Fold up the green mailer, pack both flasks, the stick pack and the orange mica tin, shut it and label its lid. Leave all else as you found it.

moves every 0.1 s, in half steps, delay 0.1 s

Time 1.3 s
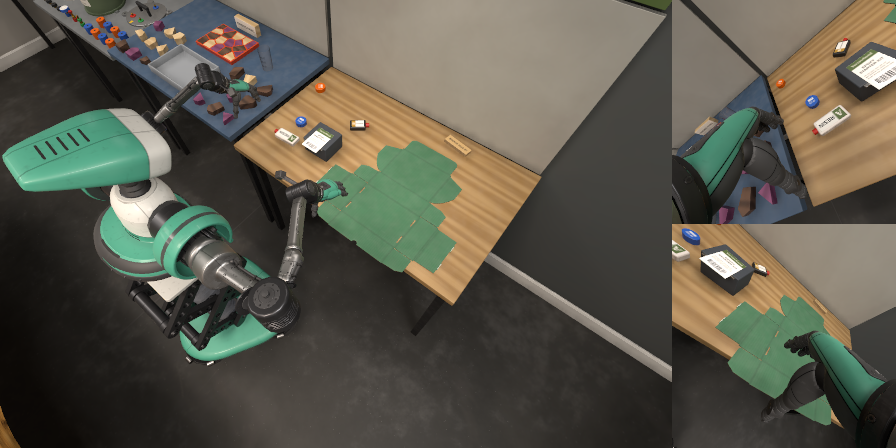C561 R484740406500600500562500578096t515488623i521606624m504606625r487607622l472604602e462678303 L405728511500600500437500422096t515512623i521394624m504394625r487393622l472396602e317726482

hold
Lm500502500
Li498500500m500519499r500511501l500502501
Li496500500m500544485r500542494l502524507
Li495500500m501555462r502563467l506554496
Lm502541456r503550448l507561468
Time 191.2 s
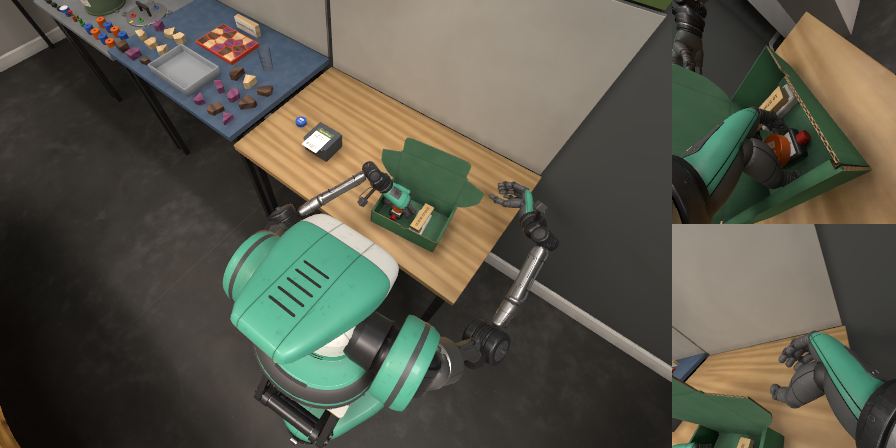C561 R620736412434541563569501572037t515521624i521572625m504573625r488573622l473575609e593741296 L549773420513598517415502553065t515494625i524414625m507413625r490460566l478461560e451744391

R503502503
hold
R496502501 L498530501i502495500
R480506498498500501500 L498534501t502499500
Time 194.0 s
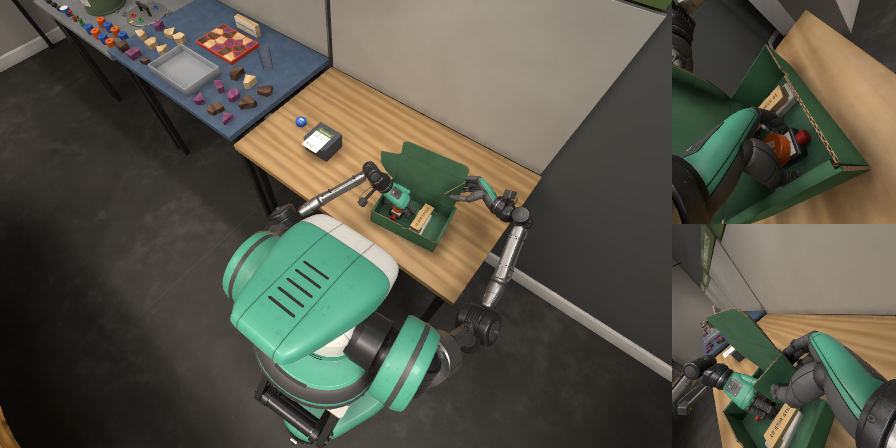C561 R588735412412541522524498597032t515523624i521570625m504570625r488566622l473568609e590739306 L549773420513598518415502553065t515493625i524413625m507413625r490460566l478461560e451744391

R499504509501518502500m500499499 Lt503501500
R499502509501518502500m500499500
R501502508498518501500t500506499i500497500m500499500
R501504508498516501500t501506499i500496500m500499500l500499500
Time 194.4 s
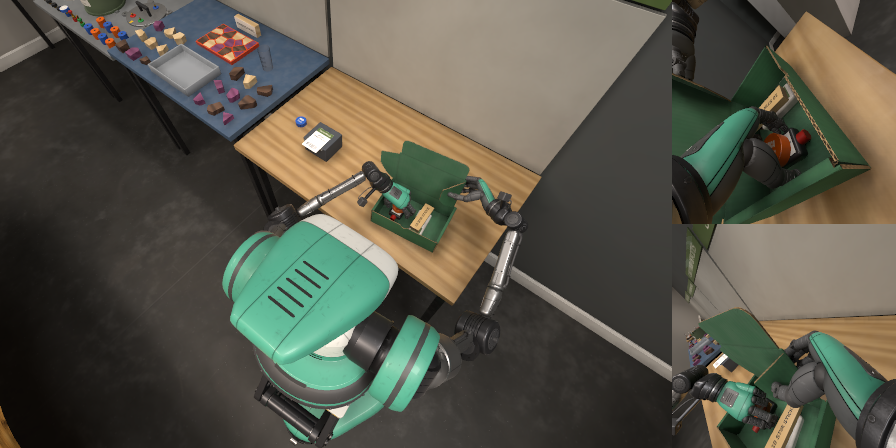C561 R587735413415541532534498594028t514525624i521567625m504569625r488565622l473567609e590742302 L549773420514598517415503553065t515493624i524413626m507413625r490460566l478461560e450744391

R501504508501514502500t501507499i500496500m500498500r500499500 Lt502502500i502491499
R501504508501514502500t501507499i500495499m500497500r500498500l500498500
R502504508500510500500t501508499i500494499
R502504508500508500500t501509498i500493498m500497499r500498500l500498500
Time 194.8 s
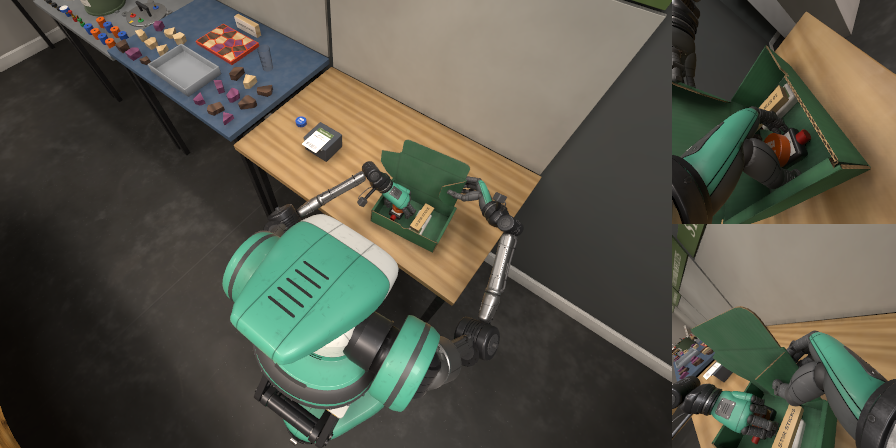C561 R587735414419541542545498589021t515530623i521564625m505566625r488563622l472565609e589744298 L549773420514598517415503553065t515493624i524413626m507413625r490460566l478461560e450744391

Rt501509498i500493498m500497499r500497500l500498500
Ri499493498m500497499l500498500
Rl500498500 Li503491499
R504502505500502500500t501507498i500494499m500498500 Lt503503501
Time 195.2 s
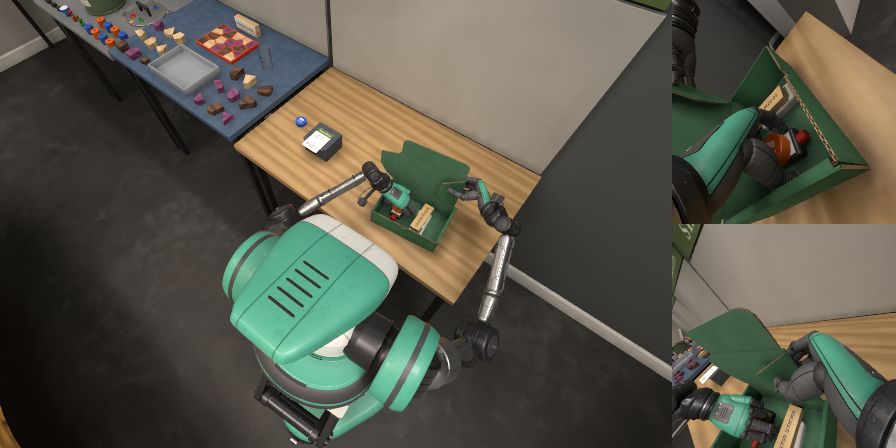C561 R587735415420541543546498589013t515534623i520561624m505563624r488561622l472563609e589745298 L549773420514598517415503553065t515493624i524413626m507413625r490460566l478461560e450744391

Rt501506499i500495499r500499500
R503504503t501506499i500495499m500498500r500498500l500499500 Lt503503500
Rt500506499i500494499r500498500l500498500
Ri500493498m500498500r500497500l500498500 Lt503503500
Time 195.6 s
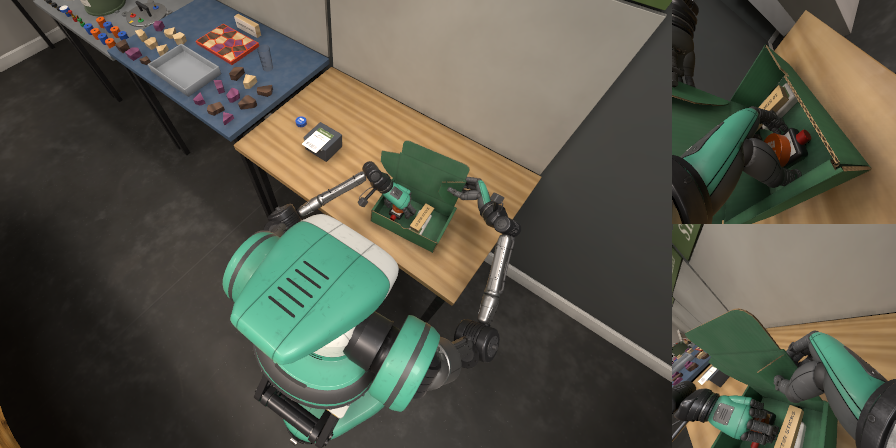C561 R587735415420541544547497588009t515536623i521559624m505561624r488559622l472561609e589745297 L549773420513598517415502553065t515493624i524413625m507413625r490460566l478461560e451744391

Rt500508498i500493498l500498500 Li502491499
Rt500506498i500495498 Lt503504500
Rt501508497i500494498m500499500r500497499
Rt501510496i499492497m500498499r500496498
